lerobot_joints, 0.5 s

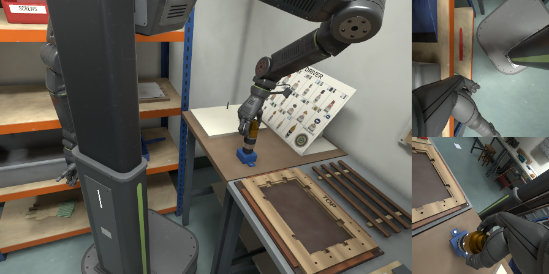R joints 62 75 -117 121 72 -56 -112, 230 -315 929, 28 -9 -96, -90 32 -29, 50, tips 13 8 105, 20 71 105, 5 71 105, -8 34 56, -18 33 50. L joints -25 9 -8 32 10 -25 11, -111 273 625, -81 -5 -58, -56 -18 81, 81, tips 13 10 103, 18 -89 104, 3 -90 105, -11 -90 102, -24 -88 86. Torso joints 926. Base. Camera -521 -512 1375, 75 37 -55, 49 -87 9
{"right_j1.pos": 62.2, "right_j2.pos": 74.5, "right_j3.pos": -117.4, "right_j4.pos": 120.8, "right_j5.pos": 72.3, "right_j6.pos": -55.8, "right_j7.pos": -111.5, "right_grip.pos": 62, "right_thumb_x.pos": 12.6, "right_thumb_y.pos": 8.2, "right_thumb_z.pos": 104.9, "right_index_x.pos": 20.3, "right_index_y.pos": 70.6, "right_index_z.pos": 105.4, "right_middle_x.pos": 5.3, "right_middle_y.pos": 70.9, "right_middle_z.pos": 105.5, "right_ring_x.pos": -7.9, "right_ring_y.pos": 33.9, "right_ring_z.pos": 55.6, "right_little_x.pos": -17.8, "right_little_y.pos": 33.0, "right_little_z.pos": 50.2, "left_j1.pos": -24.9, "left_j2.pos": 9.0, "left_j3.pos": -8.2, "left_j4.pos": 32.1, "left_j5.pos": 9.7, "left_j6.pos": -24.9, "left_j7.pos": 10.6, "left_grip.pos": 100, "left_thumb_x.pos": 12.6, "left_thumb_y.pos": 10.5, "left_thumb_z.pos": 103.3, "left_index_x.pos": 17.7, "left_index_y.pos": -89.1, "left_index_z.pos": 104.2, "left_middle_x.pos": 3.4, "left_middle_y.pos": -89.6, "left_middle_z.pos": 105.2, "left_ring_x.pos": -10.5, "left_ring_y.pos": -90.1, "left_ring_z.pos": 102.1, "left_little_x.pos": -23.7, "left_little_y.pos": -87.9, "left_little_z.pos": 85.7, "t1.pos": 926.1, "forward.pos": 0.0, "left.pos": 0.0, "turn_left.pos": 0.0}

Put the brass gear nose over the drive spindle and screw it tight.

{"right_j1.pos": 62.3, "right_j2.pos": 74.2, "right_j3.pos": -117.5, "right_j4.pos": 120.8, "right_j5.pos": 72.3, "right_j6.pos": -56.6, "right_j7.pos": -112.6, "right_grip.pos": 52, "right_thumb_x.pos": 12.6, "right_thumb_y.pos": 11.2, "right_thumb_z.pos": 104.9, "right_index_x.pos": 20.3, "right_index_y.pos": 65.6, "right_index_z.pos": 105.4, "right_middle_x.pos": 5.3, "right_middle_y.pos": 65.9, "right_middle_z.pos": 105.5, "right_ring_x.pos": -7.9, "right_ring_y.pos": 33.9, "right_ring_z.pos": 55.6, "right_little_x.pos": -17.3, "right_little_y.pos": 33.1, "right_little_z.pos": 49.7, "left_j1.pos": -24.9, "left_j2.pos": 9.0, "left_j3.pos": -8.2, "left_j4.pos": 32.1, "left_j5.pos": 9.6, "left_j6.pos": -24.9, "left_j7.pos": 10.7, "left_grip.pos": 100, "left_thumb_x.pos": 12.6, "left_thumb_y.pos": 10.4, "left_thumb_z.pos": 103.3, "left_index_x.pos": 17.7, "left_index_y.pos": -89.0, "left_index_z.pos": 104.2, "left_middle_x.pos": 3.4, "left_middle_y.pos": -89.5, "left_middle_z.pos": 105.2, "left_ring_x.pos": -10.5, "left_ring_y.pos": -90.1, "left_ring_z.pos": 102.1, "left_little_x.pos": -23.6, "left_little_y.pos": -87.9, "left_little_z.pos": 85.7, "t1.pos": 926.1, "forward.pos": -0.1, "left.pos": 0.0, "turn_left.pos": 0.0}
